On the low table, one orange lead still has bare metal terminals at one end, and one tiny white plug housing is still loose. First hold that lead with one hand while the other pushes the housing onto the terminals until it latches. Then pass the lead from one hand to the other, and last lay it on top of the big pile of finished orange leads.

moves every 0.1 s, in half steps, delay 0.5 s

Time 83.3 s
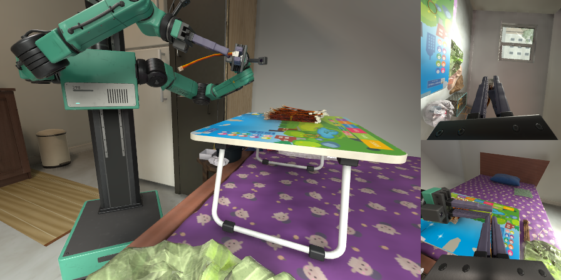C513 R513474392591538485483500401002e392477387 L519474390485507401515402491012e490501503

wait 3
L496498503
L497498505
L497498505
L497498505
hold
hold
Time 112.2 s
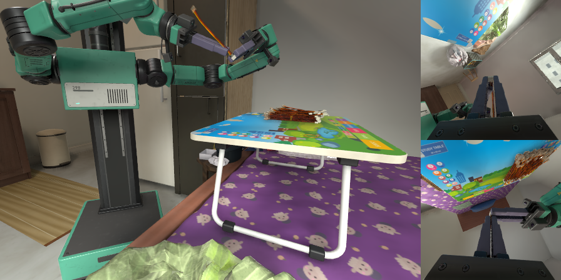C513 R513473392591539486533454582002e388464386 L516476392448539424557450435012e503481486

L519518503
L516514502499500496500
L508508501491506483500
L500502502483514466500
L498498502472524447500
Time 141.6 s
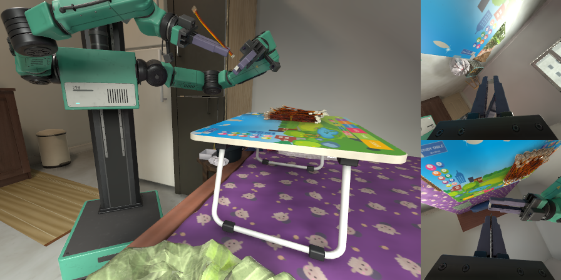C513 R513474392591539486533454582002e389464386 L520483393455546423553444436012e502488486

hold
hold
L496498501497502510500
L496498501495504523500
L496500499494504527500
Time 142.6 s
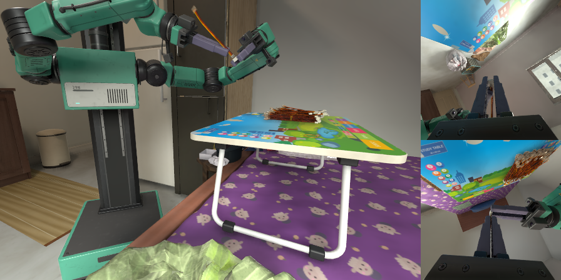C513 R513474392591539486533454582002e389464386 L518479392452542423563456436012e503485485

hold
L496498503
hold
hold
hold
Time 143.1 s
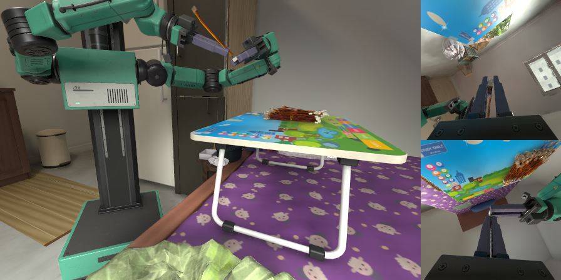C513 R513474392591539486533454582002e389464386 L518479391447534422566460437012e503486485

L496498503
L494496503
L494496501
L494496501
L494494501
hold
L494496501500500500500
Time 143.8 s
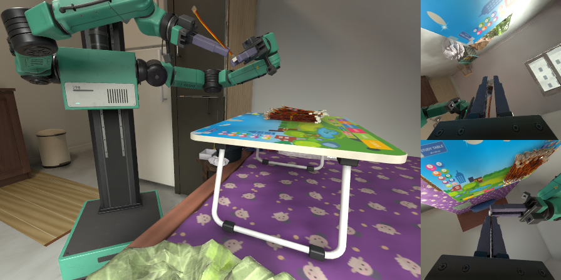C513 R513474392591539486533454582002e389464386 L518479392447534422566460437012e503487486

hold
hold
L494496503
hold
L497494505
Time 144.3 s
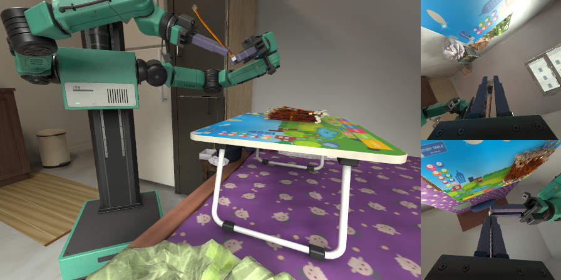C513 R513473392591539486533454582002e389464386 L517478391447534422567460437012e503487486

hold
hold
hold
hold
L496494501
hold
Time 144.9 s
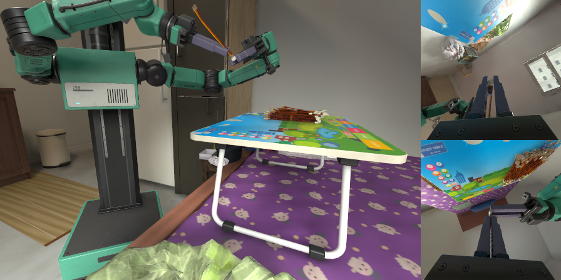C513 R513473392591539486532454582002e389464386 L517478392447534422567460437012e503487486

L498492500
hold
hold
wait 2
L498498502
hold
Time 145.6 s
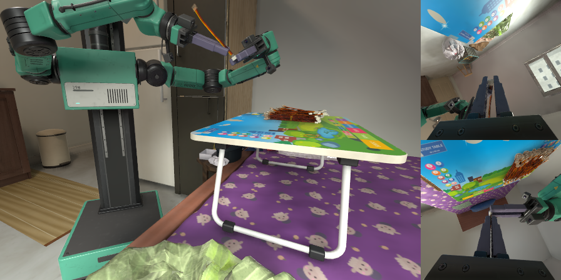C513 R513473392591538486532453582002e389464386 L517478392447534423566460437012e503486485

hold
hold
L498498500
hold
L498498502
L498498502
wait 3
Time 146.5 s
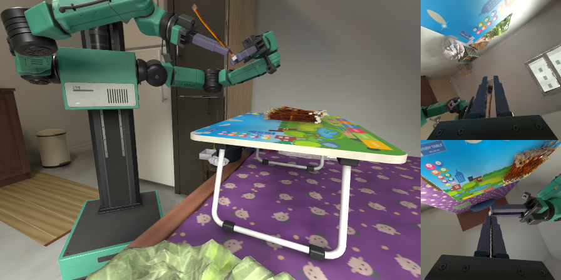C513 R513473392591538486532453582002e389464386 L518478392447534423566460437012e503486486

hold
hold
hold
L496496503
hold
L497496505
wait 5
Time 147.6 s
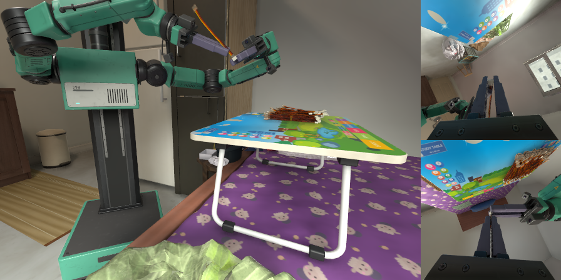C513 R513473392591538486532454582002e389464386 L518478392447534422567460437012e503487486

hold
L496494503
L494492501
L492492501
L492492501
L492494501
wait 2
L496496503501500496500
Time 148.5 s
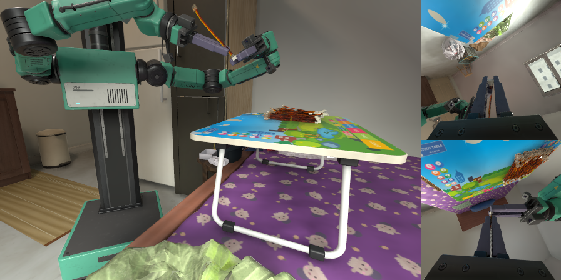C513 R513473392591538486532453582002e389464386 L517478392447534422567460437012e503487486

L496496503505498491500
L496496503506498489500
L496496503506498489500
L496496501503498493500
hold
hold
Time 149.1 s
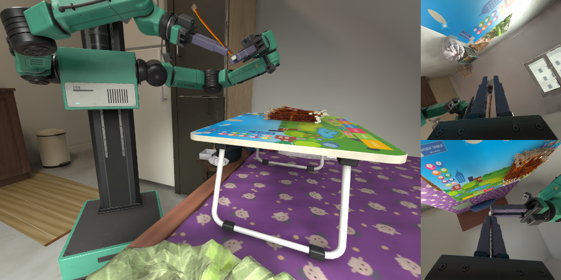C513 R513473392591538486532453582002e389464386 L517478392449537422566459437012e503487486

L496496503499500496500
L496494503501500490500
L494494501501500490500
L494494501501500490500
hold
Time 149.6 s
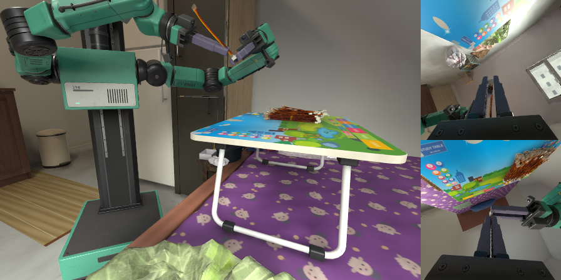C513 R513473392591538486532454582002e389464386 L517478392453543423565458437012e503486486

hold
hold
L496496501499500496500
L494496501501500492500
L494496501499500492500
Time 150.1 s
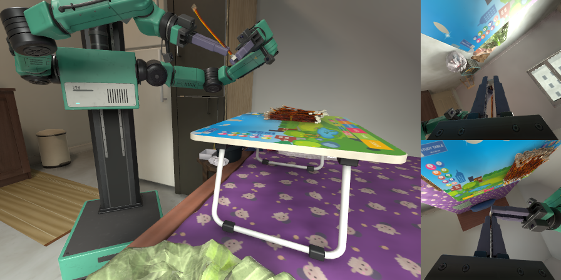C513 R513473392591538486532454582002e388464386 L518478392458548423562453437012e503485486

L494496501497502494500
hold
L494498501498502498500
hold
hold
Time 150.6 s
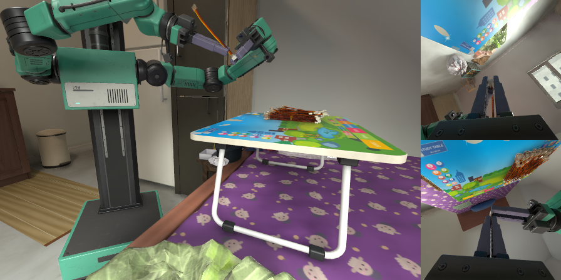C513 R513473392591538486533454582002e388464386 L518478392460550423560451437012e503485486

L496498501
L498502502498502502500
L498504502496504513500
L498504500491508524500
L496502501490510528500
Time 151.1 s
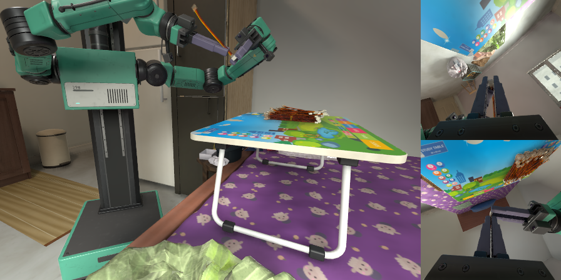C513 R513473392591539486533454582002e388464386 L518478392461550423558449437012e503486486

L496502501488508530500
L496500501488506526500
L496498501489504522500
L496498501494502513500
hold
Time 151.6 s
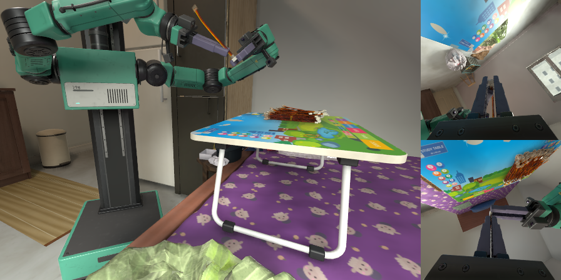C513 R513474392591539486533454582002e389464386 L518479392452541423561453437012e503486486

hold
hold
L496496501
L494496501
L494496501
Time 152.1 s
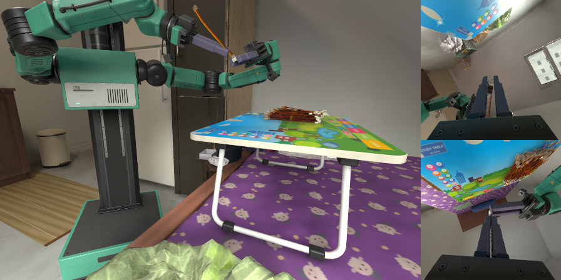C513 R513474392591539486533454582002e389464386 L518479391442524422567460437012e502488486

L494496501
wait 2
L496496503
hold
L498496502
hold
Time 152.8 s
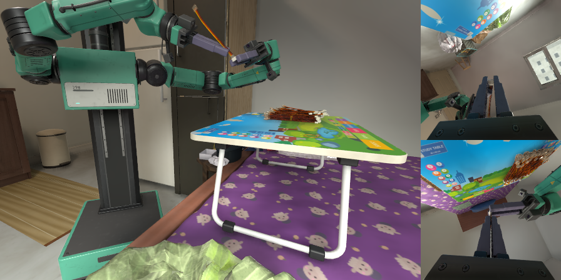C513 R513474392591539486533454582002e389464386 L517479391442525422567460438012e502488486

L496496503
hold
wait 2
L498496502
hold
hold
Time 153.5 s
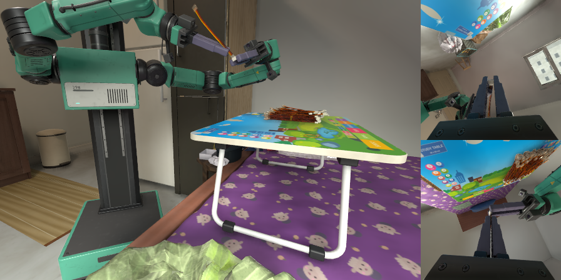C513 R513473392591538486532454582002e389464386 L517478391442525422567460437012e502488486

L496496503
L497496505
hold
hold
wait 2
L499494504
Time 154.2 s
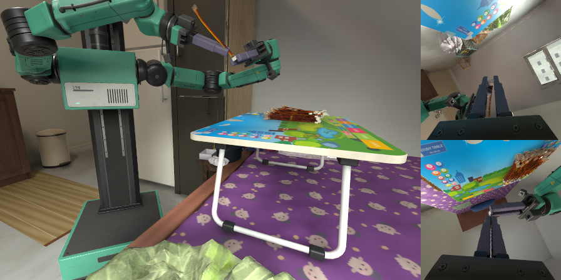C513 R513473392591538486532453582002e389464386 L517478392442525422567460437012e502488486

hold
hold
L496496503
hold
hold
L496496503
L494498501
L492498501498502498500
L492498503497504496500
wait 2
L496498501497504496500
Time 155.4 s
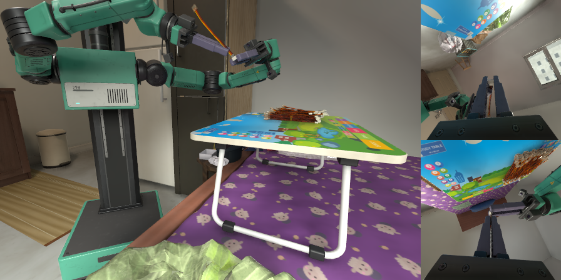C513 R513473392591538486532453582002e389464386 L517478392442525422567460437012e502488486

L496496501497506494500
L496496501497504494500
L496496499497502496500
L496496501
hold
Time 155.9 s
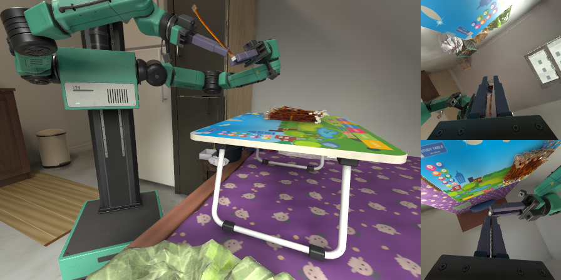C513 R513474392591539486532454582002e389464386 L517478392442525423566458437012e503487485

hold
L496496503498502498500
L494496503497502496500
L494498503497502496500
L492498503497504496500
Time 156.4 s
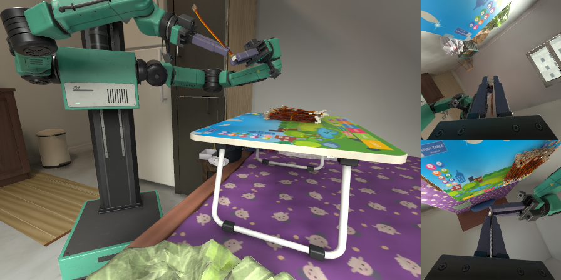C513 R513473392591538486532454582002e389464386 L517478391441526424563455436012e503486485

hold
hold
L494496501498502498500
L496496501
L496496501497502496500
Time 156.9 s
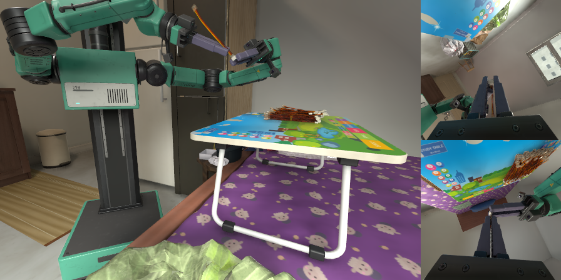C513 R513473392591538486532454582002e389464386 L517478391441526424561453436012e503486485

L496496501497502496500
L496496501
hold
hold
L498498502500500498500
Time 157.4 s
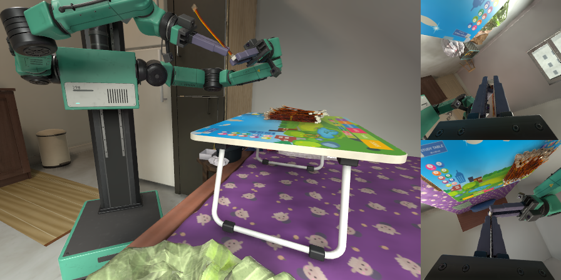C513 R513473392591538486532454582002e389464386 L517478391440526424559451436012e503485485

L498502502501498496500
L498502502507492491500
L501502504512488486500
L499500504516486484500
L499498504517484481500
L500498502516486484500
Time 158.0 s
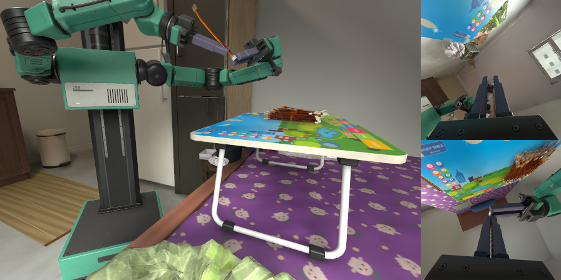C513 R513474392591538486532454582002e389464386 L517478391441528424558449436012e503485484

L498498502512490488500
L498496502507496493500
hold
hold
hold
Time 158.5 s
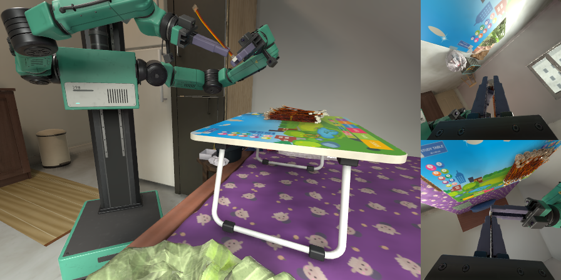C513 R513474392591539486533454582002e389464386 L518478392456545422558449437012e503487485

L499498504
L499496506
L499494506
L499494504
L496494503
hold
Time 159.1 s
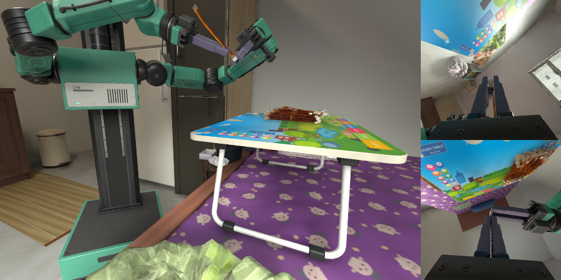C513 R513474392591539486533454582002e389464386 L518478392460550423558449436012e503486485

L494496501
L494496501
hold
hold
hold
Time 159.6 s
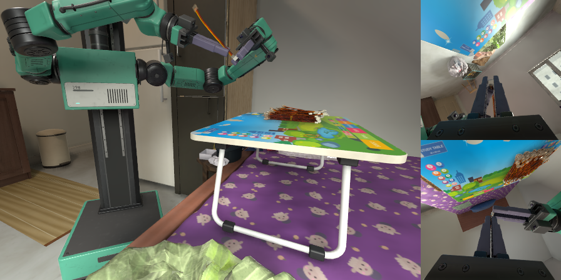C513 R513474392591539486533454582002e389464386 L519478393460550423558449436012e503486485

L496498501
L496500499
L496500499
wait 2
L496498499
L496500499
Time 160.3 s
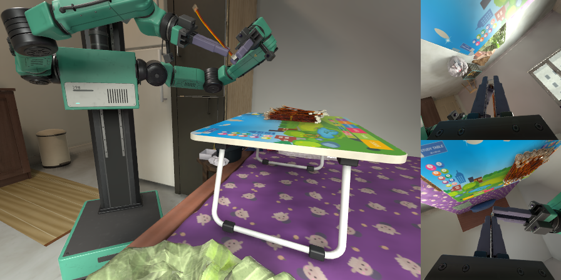C513 R513474392591539486533454582002e389464386 L518477393460550423558449436012e503486485

hold
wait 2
L498498502
L499496504
L501498504
L502500502
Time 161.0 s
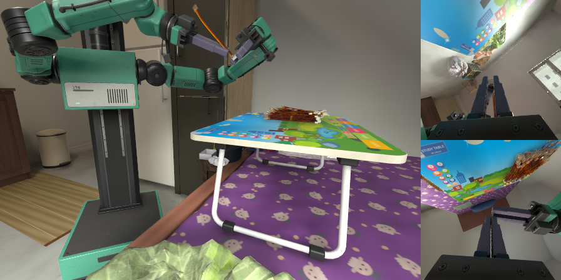C513 R513474392591539485533454582002e389464386 L518478392460550423558449436012e503486485

L500502502
L498502500
L495502497
L495502493
L495502493
L493502497
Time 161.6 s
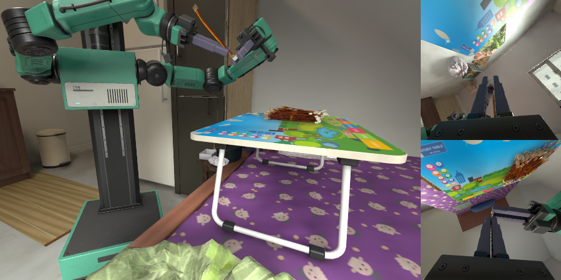C513 R513474392591539486532454582002e389464386 L519478393460550423558449436012e503486485

L494498499
L494496499
L494494501
L494494501
hold
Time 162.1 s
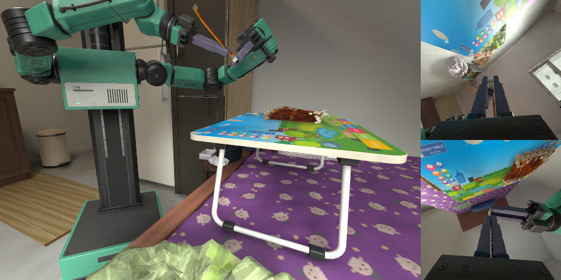C513 R513474392591539486533454582002e389464386 L518479391460550423558449436012e503485485

hold
hold
L496500503
L495500505
L495500505
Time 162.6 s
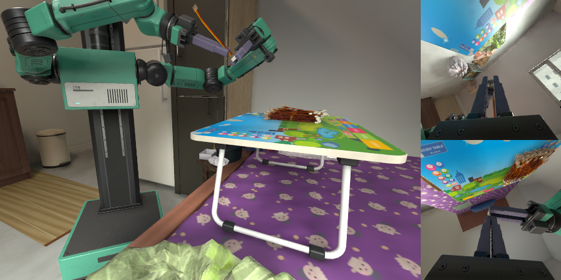C513 R513474392591539486533454582002e389464386 L517478391460550423558449436012e503486485

hold
hold
L498498500
L500496498
L500496498
L500494498
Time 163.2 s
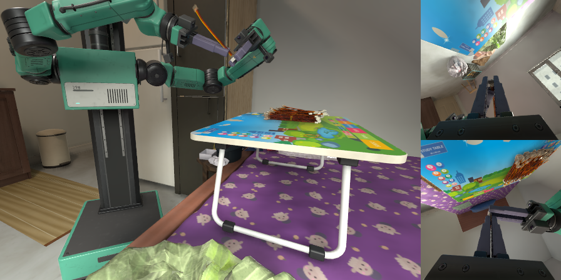C513 R513474392591539486533454582002e389464386 L517479391460550423558449437012e503487486

hold
L500496500
hold
hold
hold
L496498503
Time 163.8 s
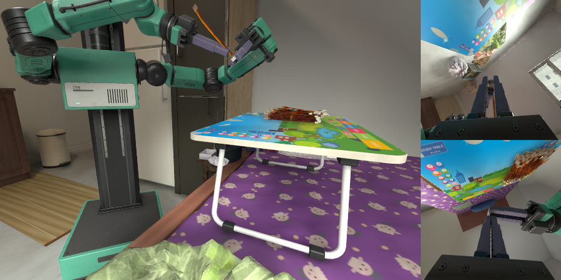C513 R513474392591539486533454582002e389464386 L517478390460550423558449436012e503485485

hold
L497498505
L497498507
hold
L497496505
hold
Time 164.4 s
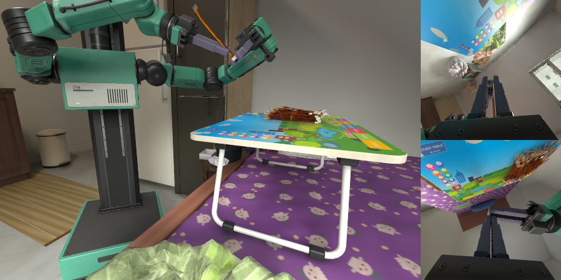C513 R513474392591538486533454582002e389464386 L517478390460550423558449436012e503485485

hold
hold
hold
L499496504
hold
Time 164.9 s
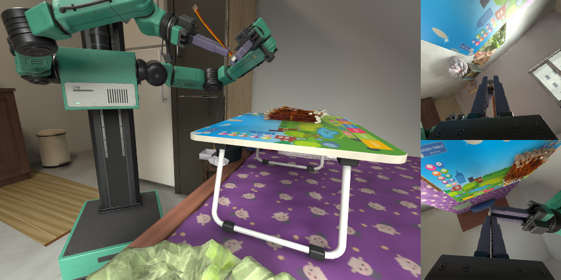C513 R513474392591539486532454582002e389464386 L517478391460550423558449436012e503486485

hold
hold
L498498502496496499500
L498498500494494499500
L498496502494494499500e495514509
L498496502494494499500
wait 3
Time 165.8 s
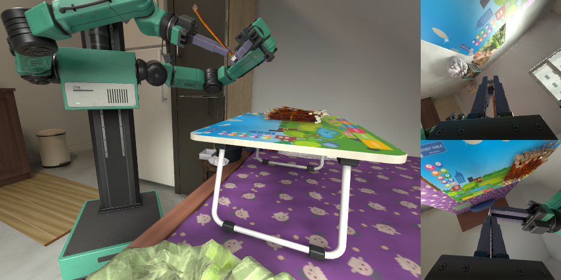C513 R513474392591538486532453582002e389464386 L517478391461549422559448438012e503487486

L498498502496498499500
L496496503494494499500
L496496503494494499500
L498496502494494499500
hold
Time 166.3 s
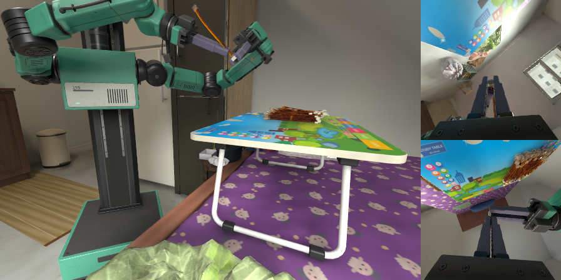C513 R513474392591538486532453582002e389464386 L517478391464546419561446442012e502490487

hold
L498498502502502500500
L498498502504506501500
L496498503506506501500
L498496502506506499500
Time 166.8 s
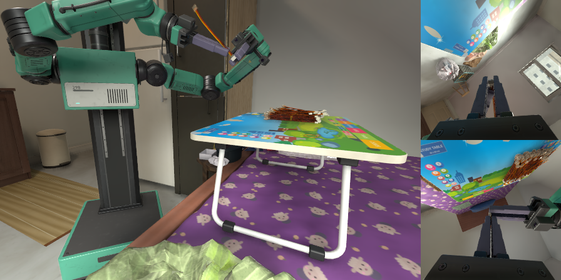C513 R513474392591538486532453582002e389464386 L517478391468543415563443447012e500494488

hold
hold
hold
L499498504502502502500
L499498504506506501500
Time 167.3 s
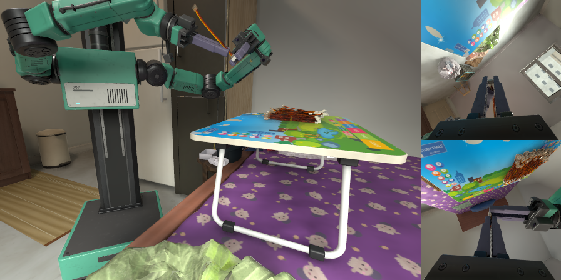C513 R513474392591539486532454582002e389464386 L517478391466545417562445444012e501492488

L498498502506506501500
L496498503506506501500
hold
L498496502
hold
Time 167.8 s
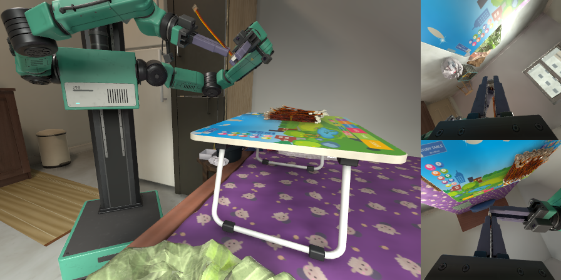C513 R513474392591538486532453582002e389464386 L517478391463547420560446441012e502488487

hold
L498498502502502500500
L498498502506506499500
L498498502506506501500
L496496503506506501500
hold
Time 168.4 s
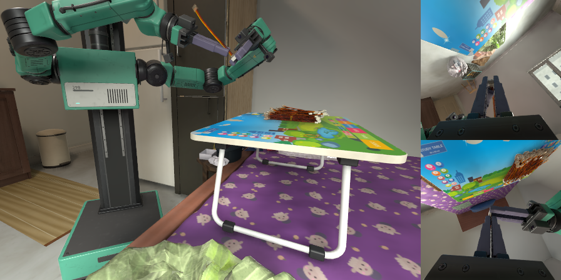C513 R513474392591538486532454582002e389464386 L517478391460550423558449437012e503486486

L498496502
hold
hold
L498498502502502500500
L498498502506506499500
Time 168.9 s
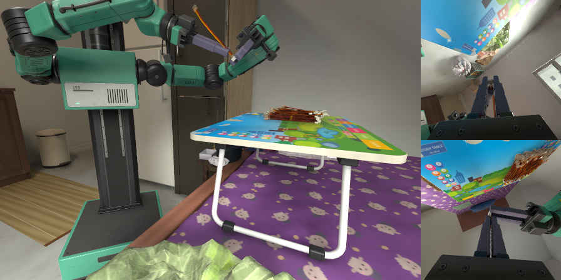C513 R513474392591538486532453582002e389464386 L517478391456553427556452432012e503481484

L498498502506506501500
L496496503506506501500
L496496503
hold
hold
L498500500496496499500
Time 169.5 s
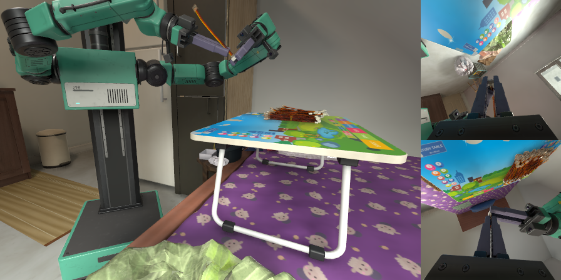C513 R513474392591538486532453582002e389464386 L517478391455555430554454429012e504478483

L498500500492492499500
L498500500490490501500
L500500500491490505500
L501502504491492509500
L501500504494492513500
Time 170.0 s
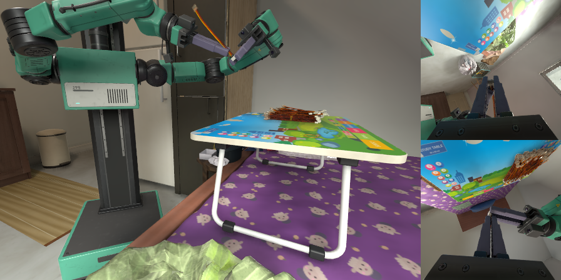C513 R513474392591538486532454582002e389464386 L517478391453556432552456427012e504477482

L499498504496494515500
L497496507498496514500
L497496505499498510500
hold
hold
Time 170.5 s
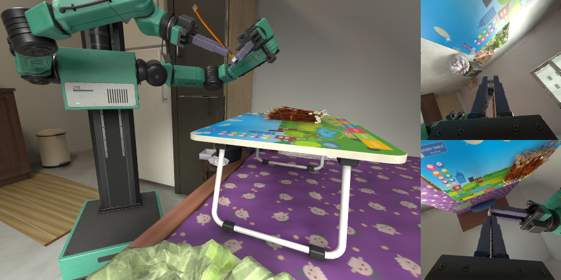C513 R513474392591539486533454582002e389464386 L518479391457549424560453435012e503484485

hold
L496496501
L494496501
L494496501
hold
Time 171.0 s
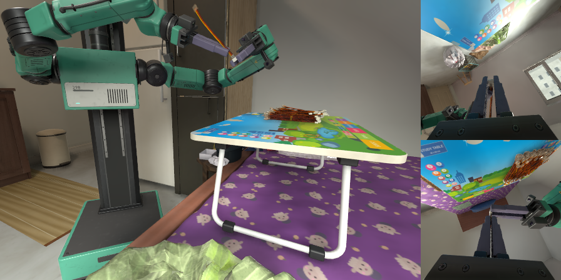C513 R513474392591539486533454582002e389464386 L518479392455543422567458438012e503487486

L496496503
hold
hold
hold
hold
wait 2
